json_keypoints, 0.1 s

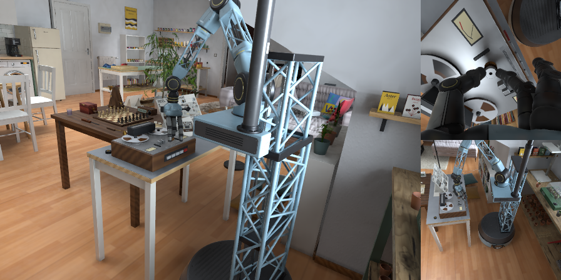R 560 -31 147, -1 1 -100, -86 51 1, 19, tips 0 -22 175, 30 95 176, 0 20 178, -30 95 176. Base. Camera -507 1002 630, 57 -75 -33, -78 -63 8
{"arm": {"points": [560.2, -32.0, 266.9, 576.2, -41.2, 146.7, 542.9, -21.3, 147.1], "thumb": [0.0, -22.4, 175.2], "index": [30.3, 94.9, 176.3], "middle": [0.0, 19.7, 177.7], "ring": [-30.3, 94.5, 176.0]}, "base": [0.0, 0.0, 0.000]}

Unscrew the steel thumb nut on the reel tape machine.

{"arm": {"points": [561.5, -29.9, 268.8, 571.4, -34.9, 148.7, 550.2, -23.2, 148.9], "thumb": [0.0, 7.2, 160.7], "index": [30.3, 94.6, 176.5], "middle": [0.0, -25.9, 151.0], "ring": [-30.3, 95.0, 176.1]}}
